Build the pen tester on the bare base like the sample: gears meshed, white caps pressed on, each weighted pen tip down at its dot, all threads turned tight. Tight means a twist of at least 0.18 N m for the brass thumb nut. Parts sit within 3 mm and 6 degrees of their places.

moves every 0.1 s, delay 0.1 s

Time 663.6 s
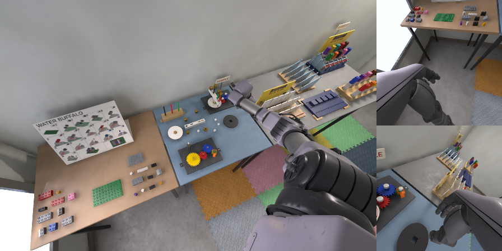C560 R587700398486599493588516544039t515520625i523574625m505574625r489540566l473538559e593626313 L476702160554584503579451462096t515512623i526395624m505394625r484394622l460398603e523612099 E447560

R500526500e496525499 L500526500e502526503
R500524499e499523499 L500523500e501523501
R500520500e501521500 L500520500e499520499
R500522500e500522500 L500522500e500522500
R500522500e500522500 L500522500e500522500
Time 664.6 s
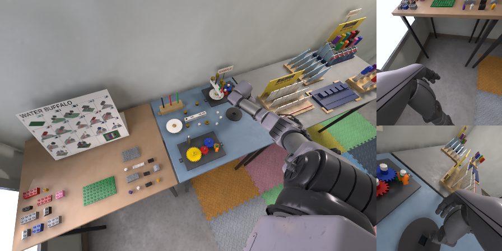C560 R586701401486599493589516543039t515520625i523574625m505574625r489540566l473538559e592627316 L475703164554584503579451462096t515512623i526395624m505394625r484394622l460398603e521614103 E447560

hold
hold
hold
hold
R500509499500499500500
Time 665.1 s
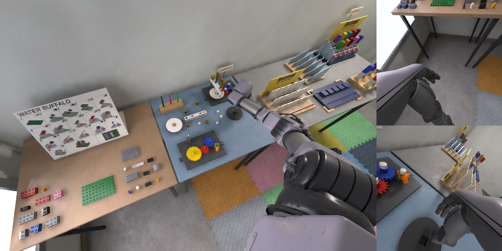C560 R587698402486599493588516544039t515520625i523574625m505574625r489540566l473538559e595624317 L478700163554584503579451463096t515512623i526395624m505394625r484394622l460398603e525611102 E447560

R500517498
R500523497500499500500
R500522499
R500518500
R499513500
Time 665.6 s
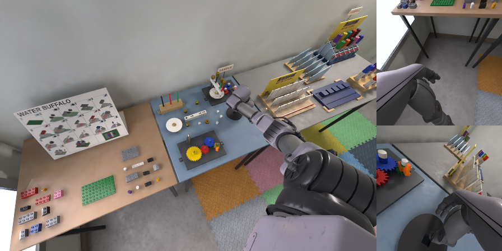C560 R587708401486599492588516545039t515520625i523574625m505574625r489540566l473538559e587629316 L478700163554584503579451463096t515512623i526395624m505394625r484394622l460398603e525611102 E447560

R500507499
hold
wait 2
R500503498t501503500i500498500m500497500
Rt501507499i500497500
R500504497t502518496i499492498m500493498r500500498l500500498
